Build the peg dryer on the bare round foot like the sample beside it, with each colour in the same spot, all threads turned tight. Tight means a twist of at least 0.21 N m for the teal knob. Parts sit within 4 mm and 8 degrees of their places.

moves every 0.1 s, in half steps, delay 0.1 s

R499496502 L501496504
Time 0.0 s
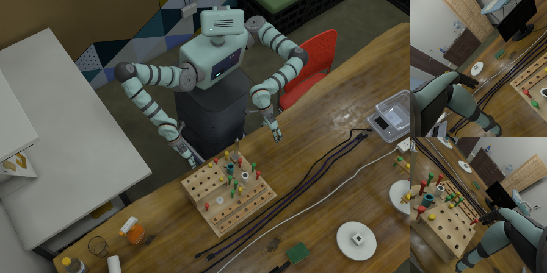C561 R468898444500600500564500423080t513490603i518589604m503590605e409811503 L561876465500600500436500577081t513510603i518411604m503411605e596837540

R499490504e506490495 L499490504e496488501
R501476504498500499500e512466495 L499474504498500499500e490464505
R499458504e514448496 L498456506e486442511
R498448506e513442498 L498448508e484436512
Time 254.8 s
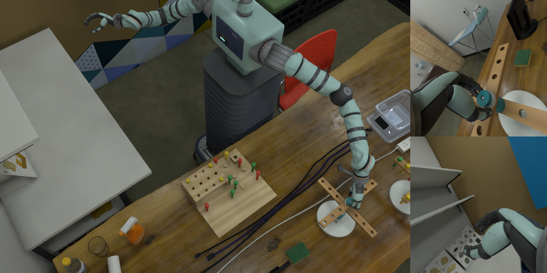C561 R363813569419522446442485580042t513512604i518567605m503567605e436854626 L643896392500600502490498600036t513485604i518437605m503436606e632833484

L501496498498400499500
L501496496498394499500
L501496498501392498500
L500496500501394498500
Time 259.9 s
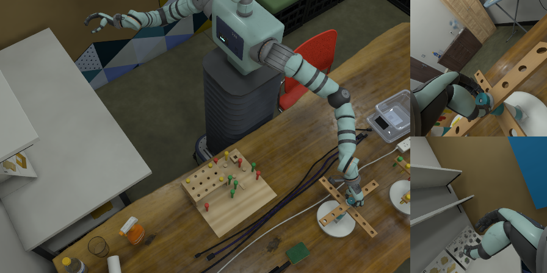C561 R363813569419523446442485580042t513512604i518567605m503567605e436854626 L643896391500600500440500580024t513479604i518443605m503442605e630836483

L498494501500484500500t500502500i500498500m500498500
L498494501500456500500t500502500i500497500m500497500
L498496501500428500500t500503500i500497500m500497500
L500498500500416500500t500505500i500495500m500495500
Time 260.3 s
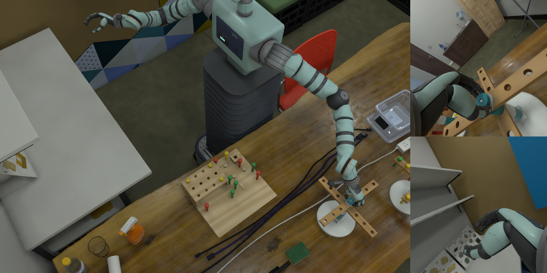C561 R363813569419522446442485580042t513512604i518567605m503567605e436854626 L643896391499600500427499568028t513481604i518441605m503440605e628838481

L500498500501412498500
L498498499501412498500i500497500e439512430
L498496499501412498500
L500496500501414498500i500499500
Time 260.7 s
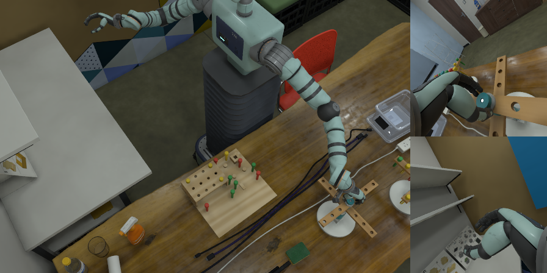C561 R363813569419523446442485580042t513512604i518567605m503567605e436854626 L643896391499600500401499511037t513486604i518436605m503435605e617842468

L499496502502418499500t499501500
L498496506502448499500
L498496506501480498500
hold
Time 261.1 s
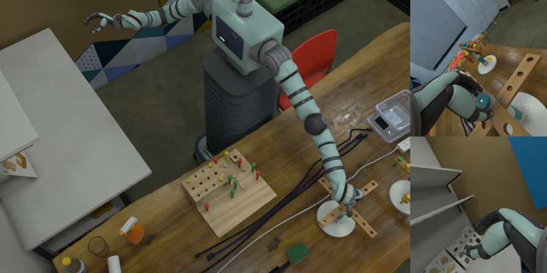C561 R363813569419523446442485580042t513512604i518567605m503567605e436853627 L643896391500600500410500457039t513486604i518435605m503435605e601838451

hold
hold
hold
hold
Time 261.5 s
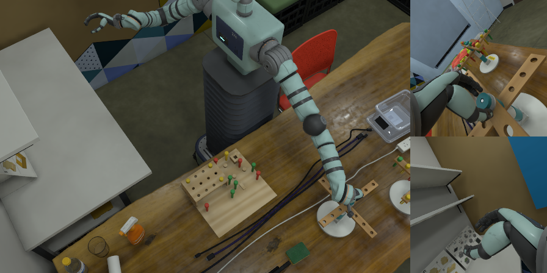C561 R363813569419523446442485580042t513512604i518567605m503567605e436853627 L643896391500600500410500456039t512487604i518435605m503435605e601837451

hold
hold
hold
hold
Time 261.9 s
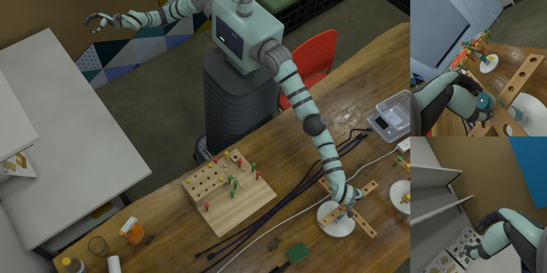C561 R363813569419523446442485580042t513512604i518567605m503567605e436853626 L643896391500600500410500456039t512487604i518435605m503435605e601837451

L501496502t500495500i500504500m500505500
L501498502
Lt500495500i500505500m500505500
Lt500496500i500504500m500505500
Lt500501500i500504500
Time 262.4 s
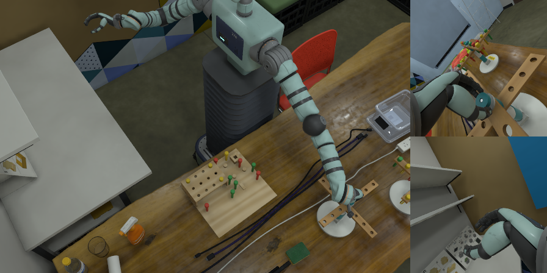C561 R363813569419523446442485580042t513512604i518567605m503567605e436853626 L643897391500600500410500456030t513483604i518440605m503440605e600837450

Lt500497500i499501500m500501500
Lt501492498i499503499m500501499
Lt501486497i499506498m500502498
L499496502500516500500t501488497
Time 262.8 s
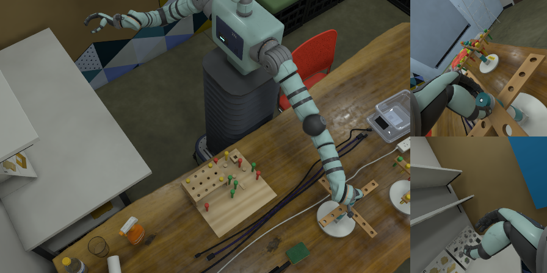C561 R363813569419523446442485580042t513512604i518567605m503567605e436853626 L643897391500600500410500456026t513481604i517442605m503442605e600837450

L500496500500548500500t501488497i500509498m500505498
L501494504499572502500t501489498m501505499
L502494507499582502500
L500494506500576500500
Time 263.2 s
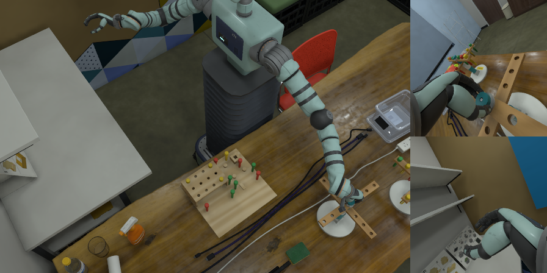C561 R363813569419523446442485580042t513512604i518567605m503567605e436853626 L643897390500600500400500493025t514480604i518442605m503443604e610842461

L499494504500544500500
Lt498488497m500503499
Lt498489497i500507498
Lt498488497
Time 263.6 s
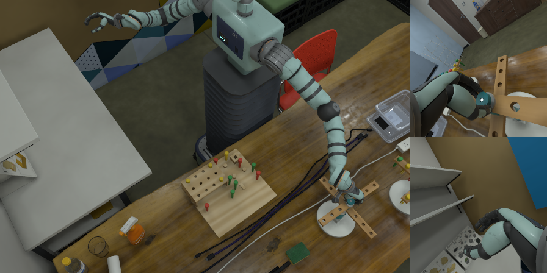C561 R363813569419522446442485580042t513512604i518567605m503567605e436853627 L643897391500600501402500520024t514480604i518443605m504443605e619842470

Li500508498
hold
hold
L501494502
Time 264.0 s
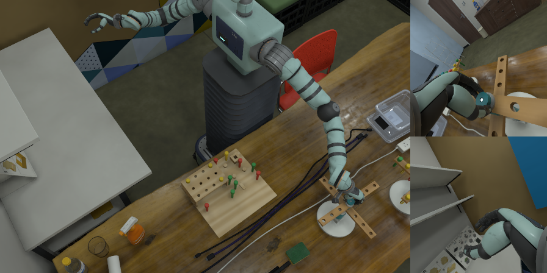C561 R363813569419523446442485580042t513512604i518567605m503567605e436853626 L643897391500600500402500520024t514480604i518443605m504443605e619842470

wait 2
Lt499492498i500505499m500502499
L501494502500496500500t500498500i500501500m500501500
L501494502500490500500t500501500i500499500m500499500
L499494502498484499500t500501500i500498500m500498500
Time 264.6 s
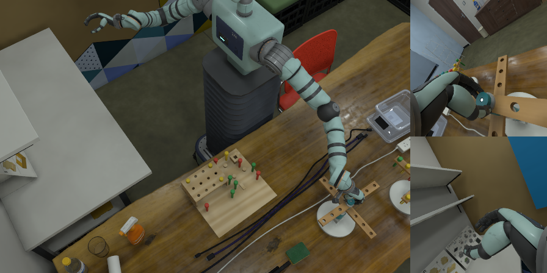C561 R363813569419523446442485580042t513512604i518567605m503567605e436853627 L643896391500600501402500519025t514481604i518442605m503443605e619842470

L499494502498462499500t500502500i500498500m500498500
L499496502500436500500t500502500i500497500m500497500
L499496502500424500500t500504500i500496500m500494500
L498496499500428500500i500496500
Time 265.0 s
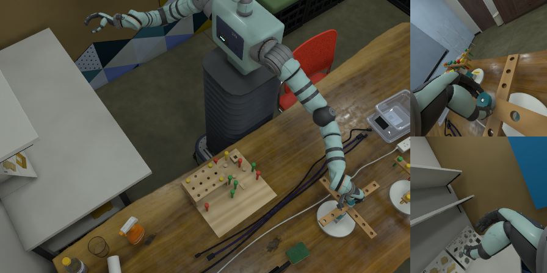C561 R363813569419522446442485580042t513512604i518567605m503567605e436853627 L644896391500600500401500489030t513483605i518440605m503441605e612843462

L498498501502454499500
Lt499501500i499498500
hold
L503494505498500499500
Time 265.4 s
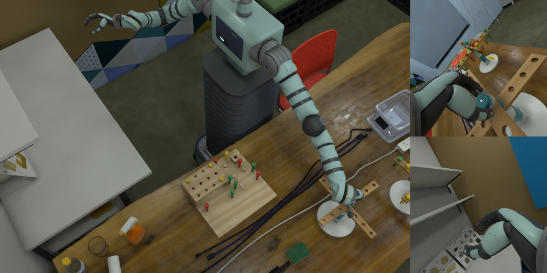C561 R363813569419523446442485580042t513512604i518567605m503567605e436853626 L643896390500600501410500456038t513486604i518436605m503436605e600837450

hold
hold
hold
Lm500499500
